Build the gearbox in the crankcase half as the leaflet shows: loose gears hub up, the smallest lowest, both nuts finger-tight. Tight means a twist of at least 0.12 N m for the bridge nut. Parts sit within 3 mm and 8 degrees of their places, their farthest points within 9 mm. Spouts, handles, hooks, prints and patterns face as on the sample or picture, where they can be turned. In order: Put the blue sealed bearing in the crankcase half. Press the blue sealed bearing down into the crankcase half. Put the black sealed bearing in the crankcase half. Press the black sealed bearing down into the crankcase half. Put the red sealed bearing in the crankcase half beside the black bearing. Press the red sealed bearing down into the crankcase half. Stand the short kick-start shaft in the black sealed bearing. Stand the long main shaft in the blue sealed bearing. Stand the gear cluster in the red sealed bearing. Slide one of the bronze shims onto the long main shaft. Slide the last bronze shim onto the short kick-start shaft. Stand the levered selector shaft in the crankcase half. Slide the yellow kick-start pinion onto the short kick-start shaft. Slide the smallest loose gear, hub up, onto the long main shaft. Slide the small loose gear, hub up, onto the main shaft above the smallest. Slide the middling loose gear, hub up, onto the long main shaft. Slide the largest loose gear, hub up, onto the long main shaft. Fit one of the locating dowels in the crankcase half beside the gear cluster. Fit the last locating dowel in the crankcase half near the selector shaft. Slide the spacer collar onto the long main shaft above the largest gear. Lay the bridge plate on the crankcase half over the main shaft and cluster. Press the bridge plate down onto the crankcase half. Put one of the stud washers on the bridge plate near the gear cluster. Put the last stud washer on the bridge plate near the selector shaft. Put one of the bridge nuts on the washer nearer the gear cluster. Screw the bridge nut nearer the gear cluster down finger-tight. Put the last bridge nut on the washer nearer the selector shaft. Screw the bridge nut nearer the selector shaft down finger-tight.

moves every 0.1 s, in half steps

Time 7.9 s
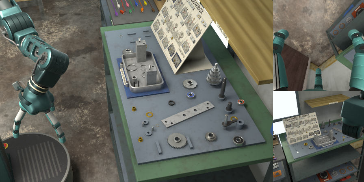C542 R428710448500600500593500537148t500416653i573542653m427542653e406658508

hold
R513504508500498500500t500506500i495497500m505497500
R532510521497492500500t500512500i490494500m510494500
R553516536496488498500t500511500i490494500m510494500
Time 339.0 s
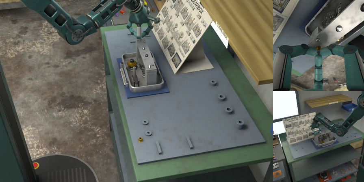C542 R504733604500600500410500456008t500487637i511506636m490506636e438691556

R499516498498550501500
R498518501500594500500m499501501
R498516501500614500500
R501514502498618501500t500501500m497502504
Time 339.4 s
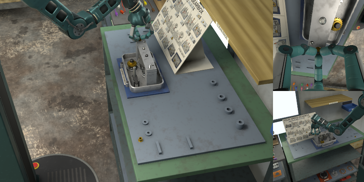C542 R504733604500600501402500522007t500487636i511506636m491505633e439689562

R501514502498618501500
R501512502498618501500m496502506
R501506502498620501500
R503498500498604501500t500501501i499500501m495503507
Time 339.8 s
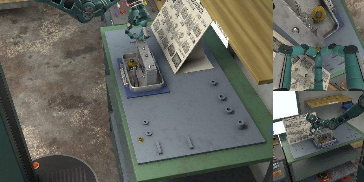C542 R504733605501600501446499584007t500487636i511506636m492505634e448677573

R500494500498520501500m494503507
R500490500498432501500
R497492500498390501500i499499499m499501500
R496494498499382498500t500501499m502499497
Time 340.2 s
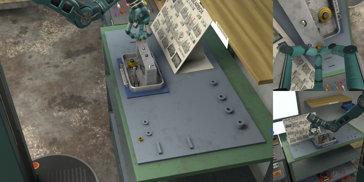C542 R504732605500600500418499558010t500488637i511506637m487508639e445681570

R498498497499382498500
R500502497500384500500m502499498
R502508496500384500500
R502514496499400498500t500499500
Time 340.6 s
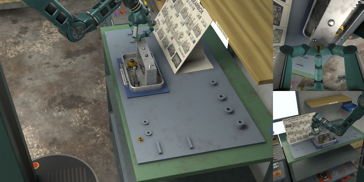C542 R504732604500600500401500483008t500488636i511506637m489506637e438690559

R500516497499482498500
R497518500500570500500
R498518501501610502500i501501502
R498516501500620503500t500498503
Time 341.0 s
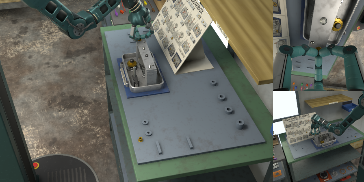C542 R504733604501600501402500521006t500489634i509505634m489506637e439688562

R498516501500620503500i503501504
R501514502498622501500t500497504
R501508502497620502500t500497505
R500502500497604502500i504502505
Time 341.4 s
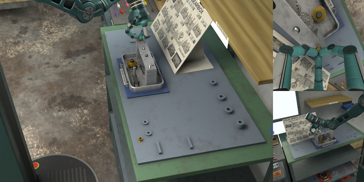C542 R504733605500600501454499589006t500489635i509505635m489506637e448677573

R500496500496522501500t500496505
R499492498497434500500
R496494498497392500500
R495496494497382500500
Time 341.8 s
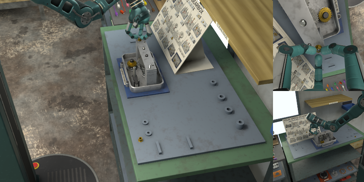C542 R504732605500600500418500557011t500485639i513507639m489506637e445681570

R498498494499382498500t500501499i499499499
R500502497500384500500t500502498i498499498
R502508499500384500500t500502498
R503514498500398497500t500501498
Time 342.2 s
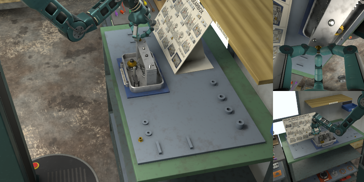C542 R504732605499600500401499483009t500487637i511507637m489506637e438690560

R500516497500482497500
R498520497500570500500
R497518500500612503500
R500516503500620503500
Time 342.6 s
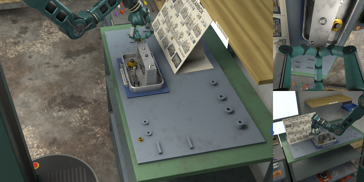C542 R504733604501600501402500521006t500487636i509505634m491505634e439689562

R501516502498620501500t500501500i503502503m498501503
R501514502498620501500i503502504m497502504
R501508502497622502500i504502505
R501500502497606502500m496502505
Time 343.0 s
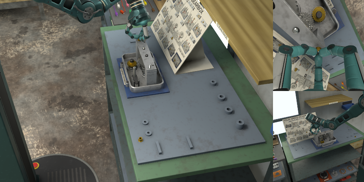C542 R504733605500600501454499589006t500487636i509505635m491505635e448677573

R501494502496522501500i505503505m496502505
R500492500497434500500i504503505m496502505
R496492498497392500500m499500500
R494494495499384498500m501499498
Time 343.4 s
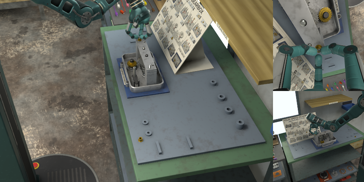C542 R504732605500600500418499558011t500488637i513507639m488507639e445681570

R496498495499382498500i501500500
R501502494499382498500i498499498
R502508496499382498500i498499497
R502514499499400498500
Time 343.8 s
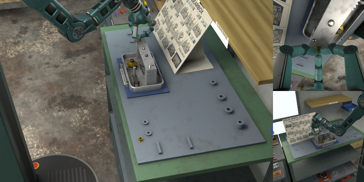C542 R504733604500600500403500474009t500488636i512507637m489507637e438690559

R502516499500482500500
R499518498501570502500t500499501
R497518500500612503500t500498502i499499499m501499499
R498516501498618501500t500497504
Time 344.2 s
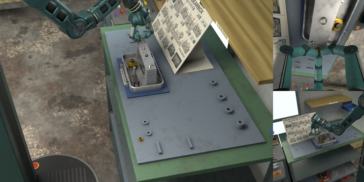C542 R504734605500600501402500521008t500490633i512507636m489507637e439688562

R500514500498620501500
R500512500498622501500t500496506
R500506500498622501500t500495506i498499500m501499500
R500498500497604502500t500494507
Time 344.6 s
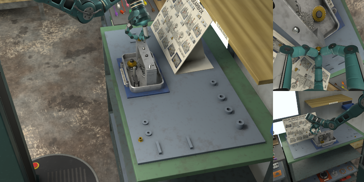C542 R504733605501600502454499589007t500490634i511507637m489506636e448677572

R500494500496520501500t500494507
R499492498497434500500
R498494497497394500500t500495505i498499499
R498496494497384500500m499500500
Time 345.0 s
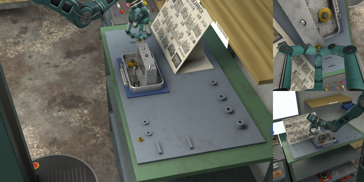C542 R504732605500600500419500558009t500484640i510506637m490506636e445681570

R498500494499382498500t500499501i500500499
R500500497500382500500t500503497i501500500
R502500499500382500500t500504496
R502500499499392498500
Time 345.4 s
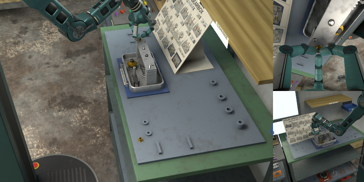C542 R504732605499600500401499483009t500486638i510506636m489506636e439690560

R500500497500434497500
R500500497502476499500
hold
R500500500t500500499
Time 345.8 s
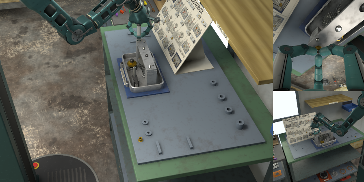C542 R504732604501600500411501454008t500487637i510506636m489506636e438691556

R500502500
R500506500
R499514498500510500500
R499518498498550501500
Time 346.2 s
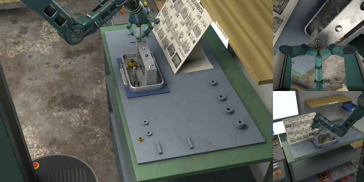C542 R504733604501600500408501462007t500488635i510506636m490506636e438691557

R497518500500592503500
R498518501500614500500
R500518503498620501500t500499502i502501502
R500516503498620501500t500499503m499501503
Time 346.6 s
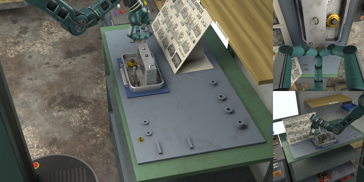C542 R504733604501600501406500533005t500489634i509505634m490506634e441686565

R500516503498618501500i503501503
R501510502498618501500t500498504i503502504m498501504
R501502502498604501500t500497505m497502504
R501496502498522501500i503502504
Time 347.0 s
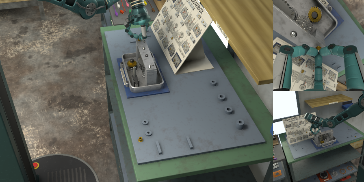C542 R504733605501600501462500592006t500489636i510506636m491505636e450674575

R500494500498432501500t500497504m497502503
R496494498498390501500m499500500
R495496496498382501500m501499499
R498500497500382500500t500499500i499499499m501499498
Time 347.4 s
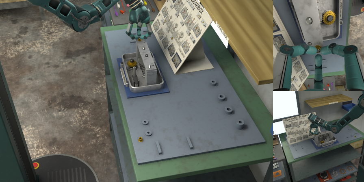C542 R504732605499600500408499538011t500486640i512507639m488507638e442684567

R500502497502382499500t500501498i499499498
R502508499500382500500t500501497
R502514499499400498500
R500516497500482497500
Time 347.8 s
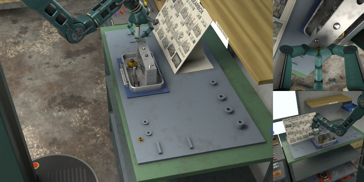C542 R504733605501600500406501466008t500488635i510506635m489506637e438691558

R499518498500570500500
R497518500500610503500
R498516501500620503500
R498516501498622501500t500498503i501501503
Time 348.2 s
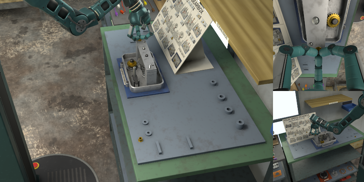C542 R504733605500600501409500542007t500489634i510506634m489507636e441686565

R500514500498620501500t500498504i502501504m501499500
R500508500498620501500
R500502500497604502500t500497505i502501505
R500496500496522501500i503502505
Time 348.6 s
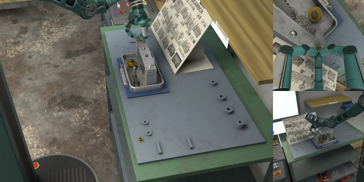C542 R504733605500600501461499592006t500489635i509505636m489506637e450674574

R498492501497434500500t500497504
R496494498499392498500
R495496494499384498500i502501501
R498498494499384498500
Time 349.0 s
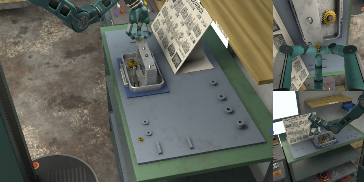C542 R504732605500600501412499548010t500486639i512507639m490506636e442684567

R500500497499384498500t500501498i499499498
R503502498499382498500i498499497
R502502499499390498500
R500500497500432500500t500501499
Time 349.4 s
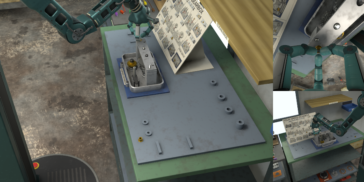C542 R504732605501600500409500459008t500487637i511506637m490506636e438691558

hold
R499500498500498500500
hold
R500500500500500500500t500497500i502501500m497502500
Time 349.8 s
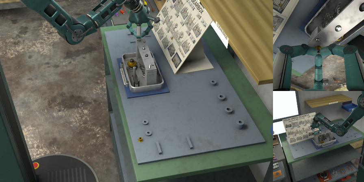C542 R504732604501600500411500455008t500488637i511506636m490506636e438691557

Rt500495500i504503500m495503500
hold
hold
hold
hold
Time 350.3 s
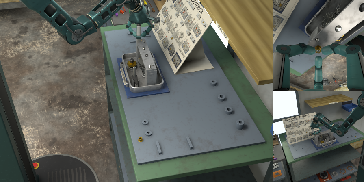C542 R504732604500600500411500455018t500483637i515509636m485509637e438691557

hold
R500502500
R500504500
R500508500
R500514500
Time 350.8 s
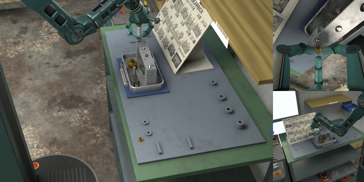C542 R504732604500600500411500455018t500483637i515509636m485509637e438691557

R500514500
R500512500
hold
hold
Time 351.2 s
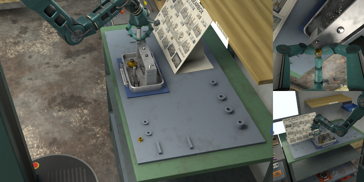C542 R504735604500600500411500455018t500483637i515509636m485509637e438692556

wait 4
R501500502
hold
hold
hold
R499498498t500506500i496498500m504497500
hold
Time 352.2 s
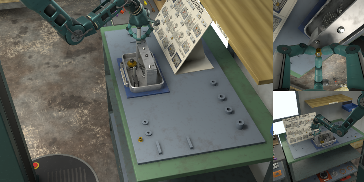C542 R504735604501600500411500455017t500484637i514508636m485508637e438692556

Ri496497500m504497500
R499500498500504500500t500499499i496497500m505497500
R497500500500524500500t500504497i495497497m505497497
R497500500500546500500t500512491i486492488m514492488
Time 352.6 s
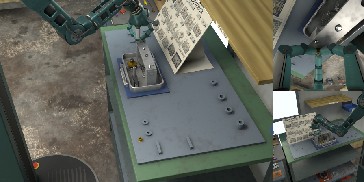C542 R504735604501600500406500467009t500486637i511506637m489506637e437692557

R500500500500566500500t500519486i479488479m521488478
R500500500500578500500t500520483i477487476m523487475
R499498498500584500500t500519484
R499498498500586500500
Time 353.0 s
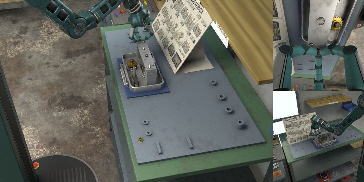C542 R504735604500600500401500517008t500488636i510506636m489506636e439688562

R500498500500584500500
R499498498500584500500
R499498498500584500500
R499498498499580498500
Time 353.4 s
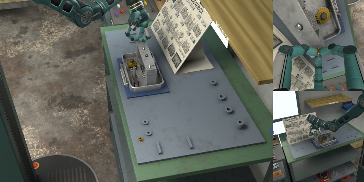C542 R504735604500600500437500577008t500488636i510506636m489506636e445681570

R499498498499550498500
R499498498500518500500
hold
hold
Rt500510493i487492489m513492489
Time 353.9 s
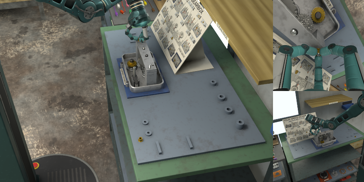C542 R504735604500600500449500586008t500488636i510506636m489506636e448677573

Rt500499500i499500500m501500500
Ri501500500m499500500
Rt500498500i502501500m499501500
Rt500498500i502501500m498501500
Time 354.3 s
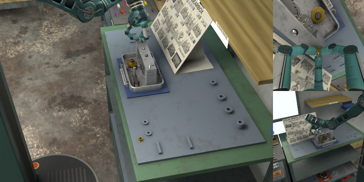C542 R504735604500600500449501586010t500486637i511506637m488507637e448677573

Rt500497499i502501499m498501499
Rt500497500i503502500m497501499
Ri502501500
Rt500499500
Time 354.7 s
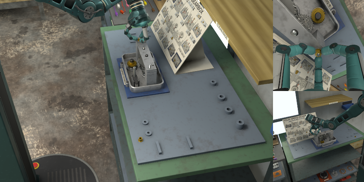C542 R504735604500600500449500586017t500483637i514508636m485509636e448677573

hold
Ri501500500
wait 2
R500486497t500494500i505503500m496503500
R500474493t500493500i507504500m494503500
R500478480
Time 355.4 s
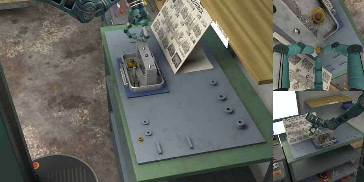C542 R504732604500600500449500586026t500478636i518510636m482511636e448677572

R499490468
R499496461500498500500
R500496458
R501498450500498500500
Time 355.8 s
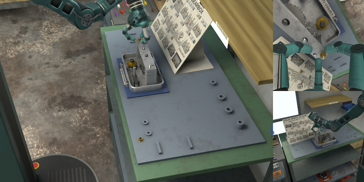C542 R504730597501600500448500585032t500476636i522512636m479512636e446682567

R501500440500498500500
R499502424500496500500
R499502410498494501500
R500502401498494501500
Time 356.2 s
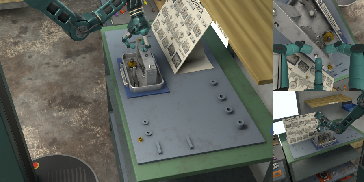C542 R504730580500600500445500584033t500476636i522513636m479512636e442689557

R501502398500494500500
R499502397500494500500
R499502397500492500500
R501502398500492500500
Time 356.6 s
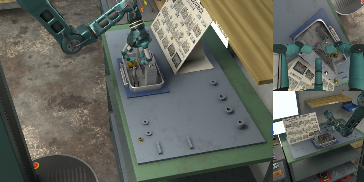C542 R504731557500600501441499581033t500476636i522513636m479512636e437695545

R501502398497492500500
R501502398497492500500
R499502397500492500500
R499502397500492500500
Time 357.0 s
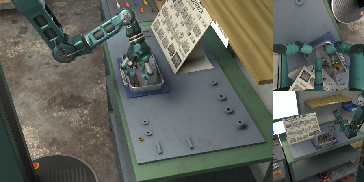C542 R504731534500600501436500577033t500476636i522513636m479512636e433698535

R501502398499492498500
R501500398499492498500
R501502398498492501500
R501502398498494501500
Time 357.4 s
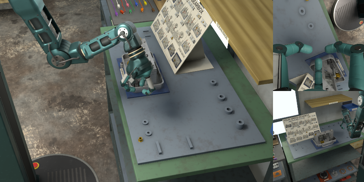C542 R504732511500600500431500573033t500476636i522513636m479512636e431699528

R501504398500494500500
R500518401499494498500
R500536408499494498500
R499560427499494498500
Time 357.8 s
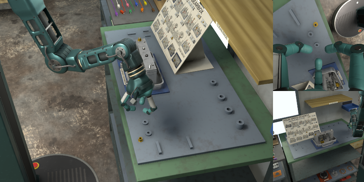C542 R504736490500600501428499569033t500476636i522513636m479512636e432698520

R499578447499494498500
R499582468
R501576484498496501500
R501562494
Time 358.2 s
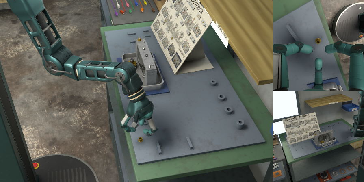C542 R504753481499600501425499566033t500476636i522513636m479512636e430698518

R500544500499498498500
R498524501
hold
hold
